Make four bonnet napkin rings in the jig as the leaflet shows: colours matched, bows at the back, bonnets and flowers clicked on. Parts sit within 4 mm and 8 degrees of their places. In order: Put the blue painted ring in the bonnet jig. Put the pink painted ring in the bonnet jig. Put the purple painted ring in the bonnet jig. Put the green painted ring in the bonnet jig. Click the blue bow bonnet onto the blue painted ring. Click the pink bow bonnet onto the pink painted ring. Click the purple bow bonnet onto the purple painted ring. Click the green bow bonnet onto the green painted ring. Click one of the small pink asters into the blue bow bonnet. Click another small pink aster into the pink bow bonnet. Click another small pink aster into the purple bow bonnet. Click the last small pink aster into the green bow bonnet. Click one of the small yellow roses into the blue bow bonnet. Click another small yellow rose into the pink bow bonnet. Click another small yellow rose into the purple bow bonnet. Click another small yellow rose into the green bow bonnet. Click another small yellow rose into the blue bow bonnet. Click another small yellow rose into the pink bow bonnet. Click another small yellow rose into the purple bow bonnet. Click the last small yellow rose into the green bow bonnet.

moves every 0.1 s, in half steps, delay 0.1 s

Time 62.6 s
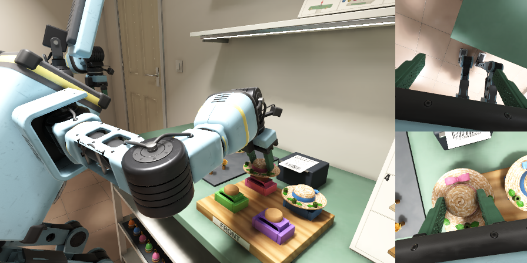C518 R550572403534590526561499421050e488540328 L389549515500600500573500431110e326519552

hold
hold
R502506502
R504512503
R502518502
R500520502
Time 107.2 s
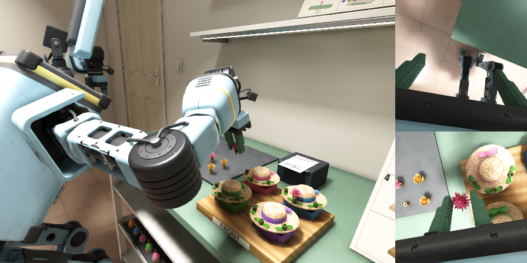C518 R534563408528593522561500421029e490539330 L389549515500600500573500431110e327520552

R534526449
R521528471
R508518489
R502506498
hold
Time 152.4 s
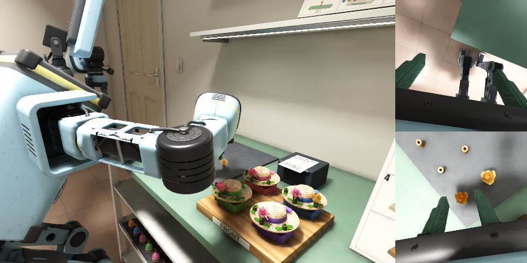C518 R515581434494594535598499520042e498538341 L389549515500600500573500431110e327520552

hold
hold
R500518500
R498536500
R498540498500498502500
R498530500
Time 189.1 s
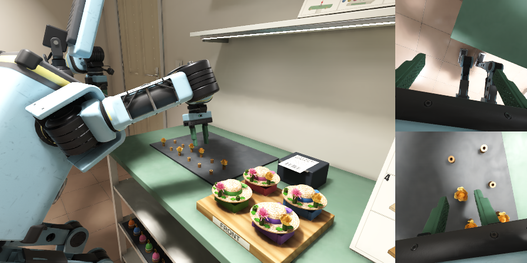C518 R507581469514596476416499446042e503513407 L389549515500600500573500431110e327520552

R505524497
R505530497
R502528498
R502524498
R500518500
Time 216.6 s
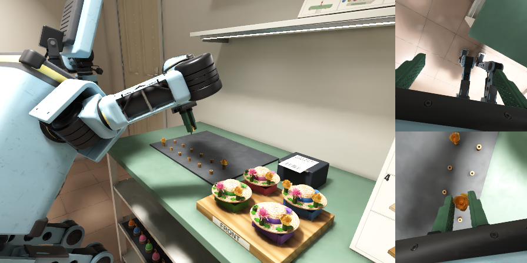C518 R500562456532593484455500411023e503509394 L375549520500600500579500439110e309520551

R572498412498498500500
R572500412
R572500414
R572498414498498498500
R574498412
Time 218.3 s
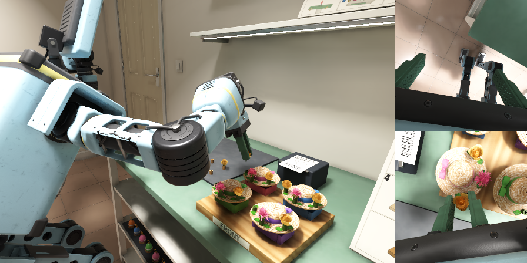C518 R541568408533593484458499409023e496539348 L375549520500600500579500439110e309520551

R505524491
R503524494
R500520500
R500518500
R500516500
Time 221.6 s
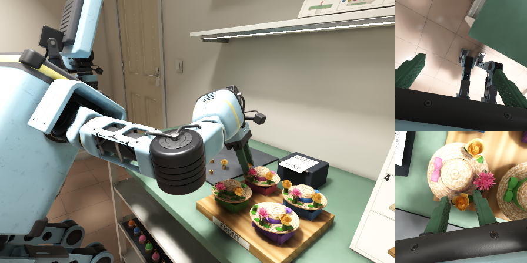C518 R541577407533593484456500410038e494542346 L375549520500600500579500439110e309520551

hold
R497480504
R496460512500502500500
R488452537500506500500
R478456565500510500504
R471472585500516500500e532428568
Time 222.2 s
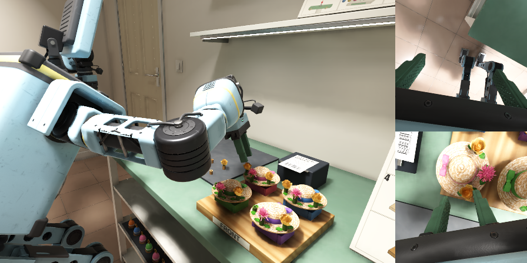C518 R540569412532593483454500411038e496537349 L375549520500600500579500439110e309520551

R468490592500522502500e531434578
R467510594502524502500
R468522590502524500500
R473546573500516500500
R480562554500508500500
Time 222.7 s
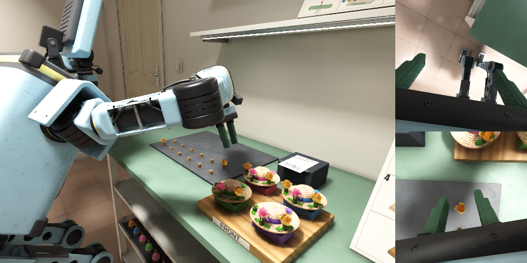C518 R531569436528593477437500422042e504520371 L375549520500600500579500439110e309520551

R489560531
R496546512502500500500
R500524502
hold
hold
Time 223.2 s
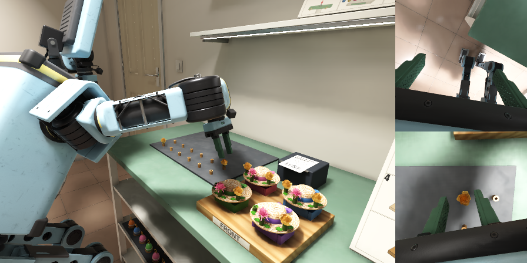C518 R529581442527593477435500424042e506520379 L375549520500600500579500439110e309520551

R498514500
R496526499
R498532498
R498528498
R498524500
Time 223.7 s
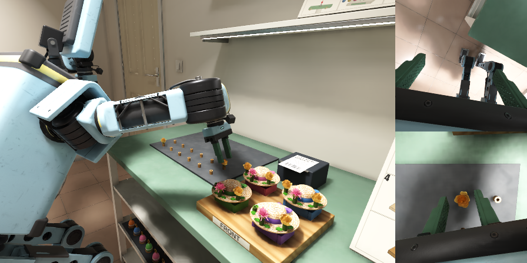C518 R529586441527593477435500424042e506521379 L375549520500600500579500439110e309520551

R500520500
R500512500
R500504500
hold
R500500500500498500460
R500500500500498500460
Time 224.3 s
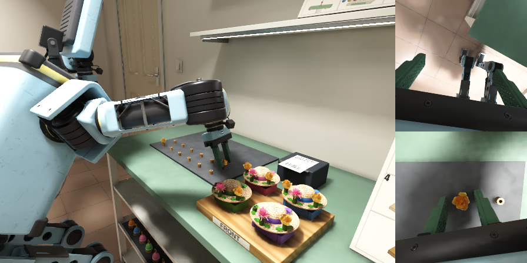C518 R528590442527593477436500424042e506522380 L375549520500600500579500439110e309520551

R500500500500500500465
hold
hold
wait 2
Re497486504
Re495472507
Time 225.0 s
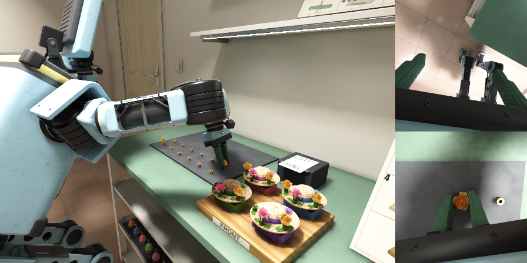C518 R528590442527593477436500423024e506522380 L375549520500600500579500439110e309520551

Re492462511
Re490458513
Re488456514
Re487458516
R502498500e485454518
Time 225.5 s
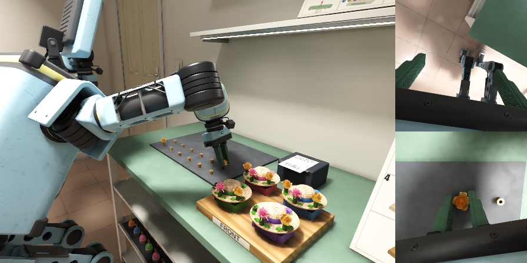C518 R528590442527593477436500423024e504512383 L375549520500600500579500439110e309520551

Re484454522
Re482456524
R500498498e480456525
R500484498e482464513
R502462498e486474496
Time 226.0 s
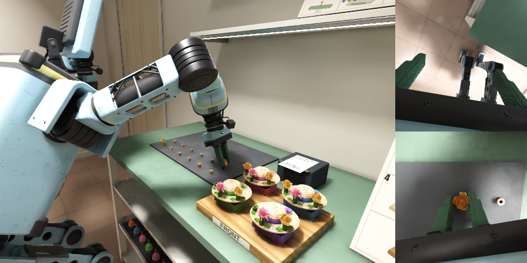C518 R528590442527594477436500423024e500501389 L375549520500600500579500439110e309520551

R501436496e485476479
R501416494
R502410476
R505412452
R508432424
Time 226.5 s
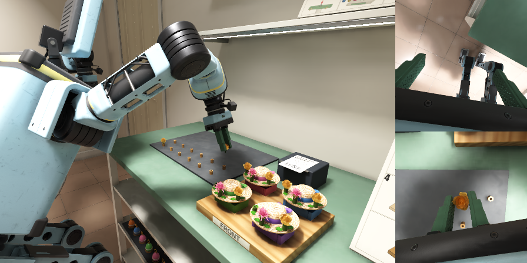C518 R529572439527593477436500423024e495493382 L375549520500600500579500439110e309520551

R511454405
R510478398
R510492398
R509500400e464526416
R509502400498500500500e448500429
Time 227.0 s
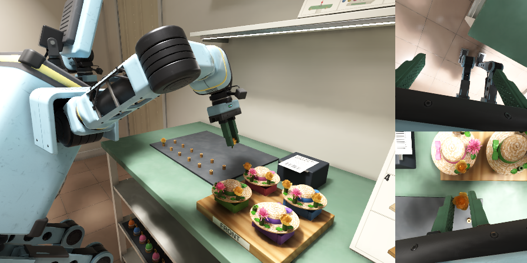C518 R531561415527594478436500423024e489500356 L375549520500600500579500439110e309520551

R508498398e439492434
R509498392498500500500e435492435
R509500388e432488443
R509502388498498500500
R509506392
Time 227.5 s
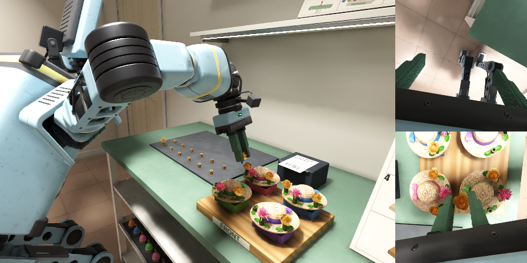C518 R534561388527594478437500422024e473499338 L375549520500600500579500439110e309520551

R510512398
R507520414
R505526442
R503524470
R502514490
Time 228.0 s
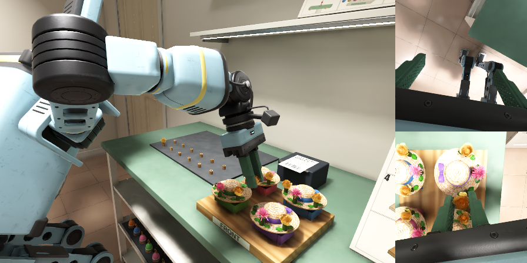C518 R536566364527594478438500422024e461499330 L375549520500600500579500439110e309520551

hold
hold
hold
hold
R500514500502502498500
R502526500
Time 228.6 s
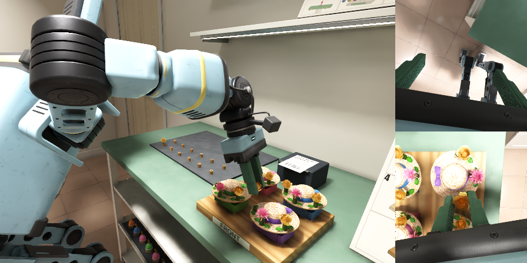C518 R536568362527594478438499422024e461499330 L375549520500600500579500439110e309520551

R502528500
R500522498
R498518498
R500516500
R500516502
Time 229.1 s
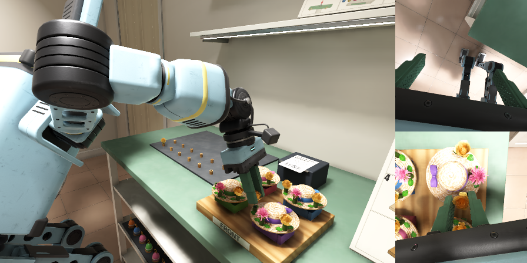C518 R536574362528594478437501422024e462500330 L375549520500600500579500439110e309520551

R500514500
hold
R500502500
hold
hold
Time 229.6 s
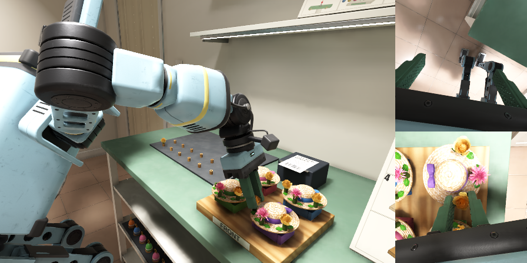C518 R536577362528594478437501422024e463501330 L375549520500600500579500439110e309520551

R502508500
R502516498
R502518498
R504524499
R505524497
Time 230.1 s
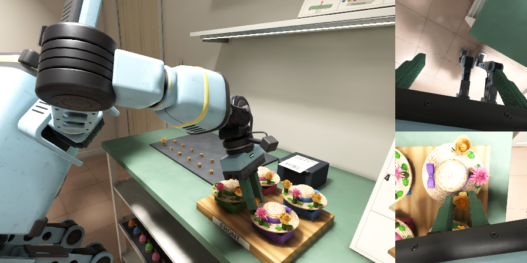C518 R536578363528593478437501422024e463501330 L375549520500600500579500439110e309520551

hold
R505512497
R502502498
R500494498
R500486500
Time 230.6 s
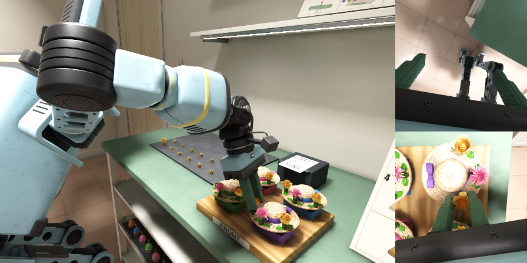C518 R536578362528594478437501422024e463501330 L375549520500600500579500439110e309520551

hold
R500494500
hold
hold
R500506500
R500510500
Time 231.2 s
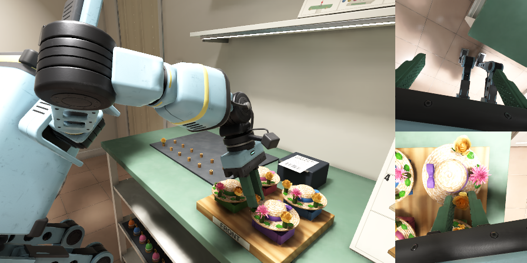C518 R536576362528594478437501422024e463501330 L375549520500600500579500439110e309520551

R500508500
R500504500500500500514
hold
hold
hold
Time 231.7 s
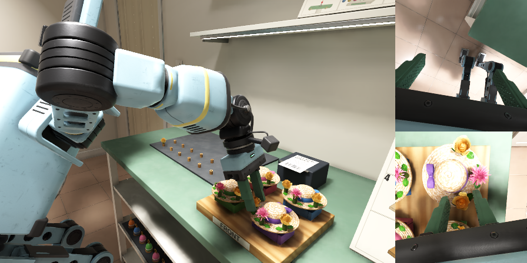C518 R536577362528594478437501422038e463501330 L375549520500600500579500439110e309520551

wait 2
R497476506
R494454513
R483450534500492500500e490492498
R475460555500482500500e494496499
R474474563500474500500e496500499
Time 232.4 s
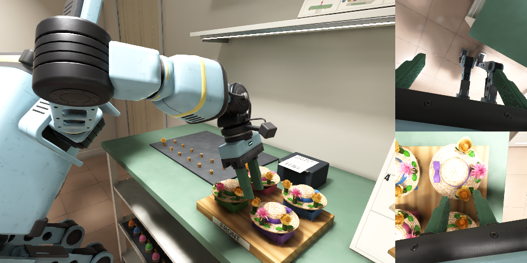C518 R534570366528594479439501421038e461499330 L375549520500600500579500439110e309519551

R472486561500466502504
R472494561502462502500
R474498561502462502500
R474500561500462502500
R472500561500462502500
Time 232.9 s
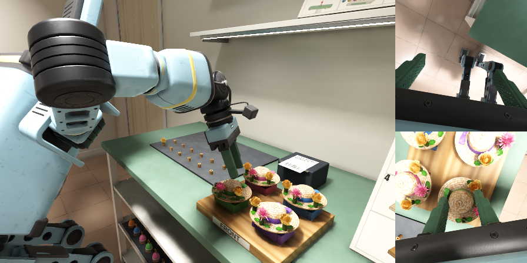C518 R527566382533594489466501406042e461500330 L375549520500600500579500439110e309520551

R472500561502462500500
R472500561502462500500
R472502561500462502500
R472502561500462502500
R470502560502462502500
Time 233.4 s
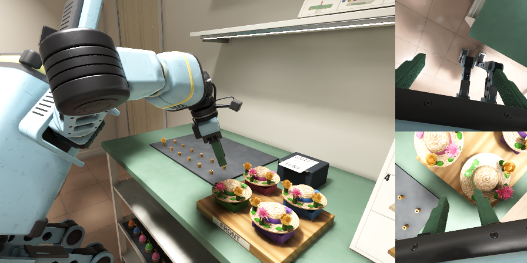C518 R519566398534594500501500400042e466503331 L375549520500600500579500439110e309520551

R471500558502462502500e533526509
R471502558500462502500
R472502561500462502500
R470502560500462502500
R470500560500462502500
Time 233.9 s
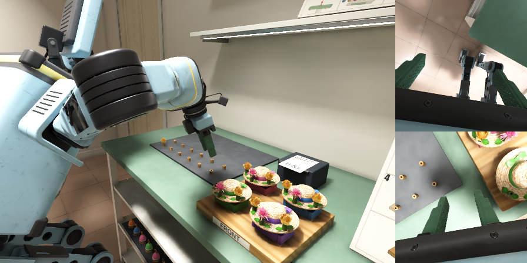C518 R511566414531594512536500407042e475509334 L375549520500600500579500439110e309520551

R471500558500462500500
R471502558500462500500
R471502554500466502500
R474502553500468502500e560582544
R479502541500474502500e561622552
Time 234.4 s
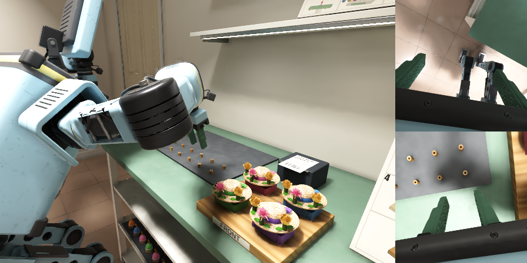C518 R503566430524595521566500425042e488520342 L375549520500600500579500439110e309520551

R485502530500480502500e556648567
R488500524500484500500e539618563
R486498526500484498500e524566552
R486502524498484500500e516532539
R483500532500480500500e517524545
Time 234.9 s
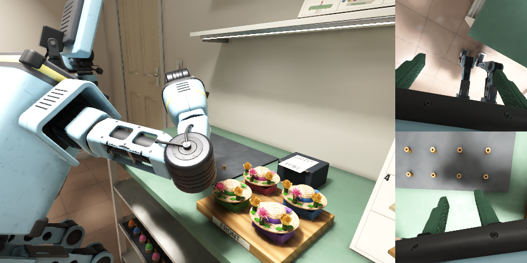C518 R499566438519595525579500439042e500549357 L375549520500600500579500439110e309519551

R477500545500472500500e520520554
R471500554500464502500e521512560
R469500558500462502500e519502560
R469502558500462500500e517500557
R469500558500462500500e516492555
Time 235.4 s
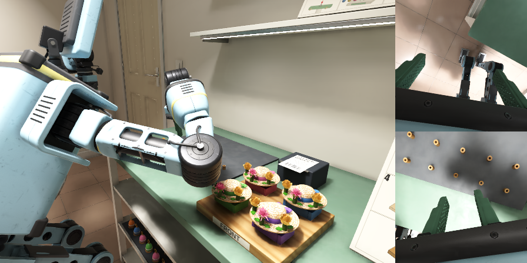C518 R492566451511595528593500463042e505553371 L375549520500600500579500439110e310520551

R469500556500462500500e512488554
R469500556500462500500e509496558
R469502556500462500500e507498562
R469502556500462502500e507494558
R469500556500462500500e505496559
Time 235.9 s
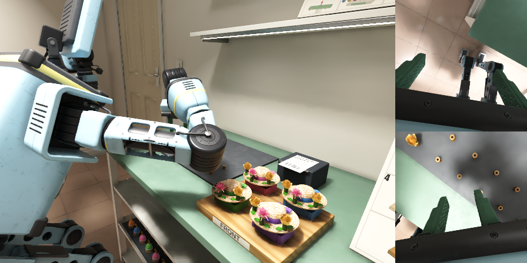C518 R484566466501596529600499498042e508552387 L375549520500600500579500439110e309519550

R469500556500462500500
R469500556500464500500
R469502554500464500500e495492562
R471502554500462500500e496482554
R471504554500462500500
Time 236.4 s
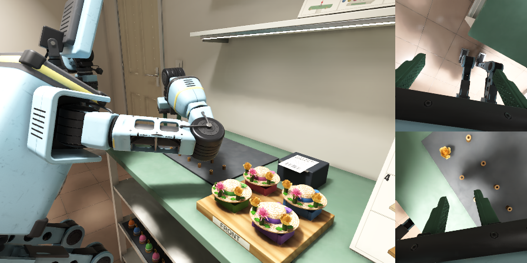C518 R475566481491596527594500533042e508551404 L375549520500600500579500439110e309520551

R469510554500462500500
R472514552500462498500
R472528552500470498500
R472550552500480500500
R479560541500490500500
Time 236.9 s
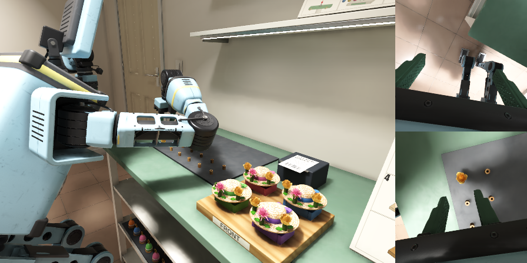C518 R467570495483596521578500563042e504552420 L375549520500600500579500439110e310520551

R488556523
R497538508
R498518500502500500500
hold
hold
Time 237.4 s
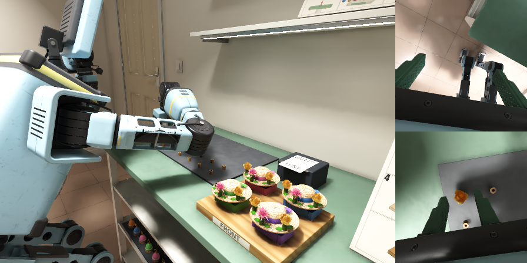C518 R464582501482596520574500567042e502558424 L375549520500600500579500439110e309520551

hold
R500516500
R498534502498498500500
R496538499
R498530500
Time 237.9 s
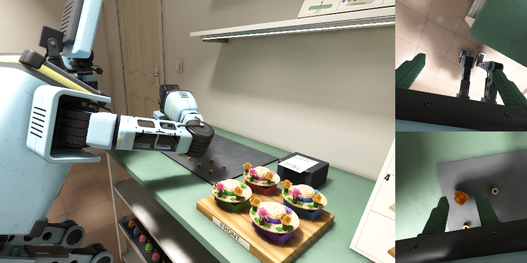C518 R464585501482596520574500567042e502560423 L375549520500600500579500439110e309520551

R500516500
R500506500
hold
R500500500500500500460
R500500500500500500460
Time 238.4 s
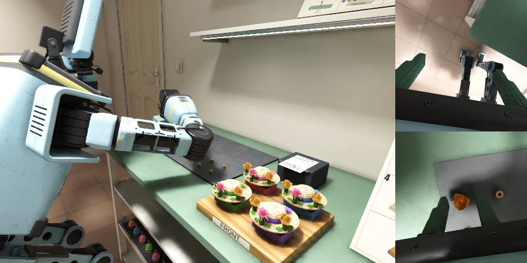C518 R463589501482596520574500567041e501562423 L375549520500600500579500439110e309520551

R500500500500500500465
hold
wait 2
R500480500
R502458500e505474505
R502432498e507460507
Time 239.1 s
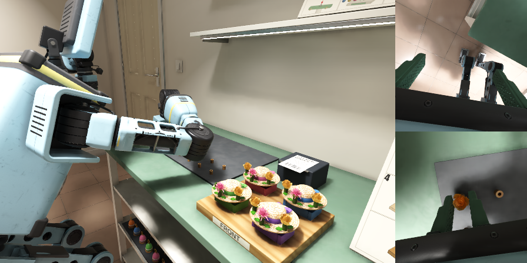C518 R464588501482596520574500567025e501561423 L375549520500600500579500439110e309520551

R505418491500500500500
R512412472
R524420451
R533440430e526454433
R539462415e528460409
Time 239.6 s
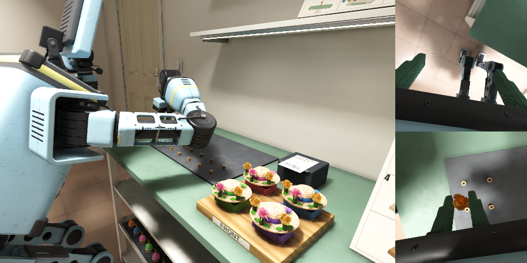C518 R466567495482596520574499567025e504550421 L375549520500600500579500439110e309520551

R543480407
R543492403
R543498403
R543500403
R543500403
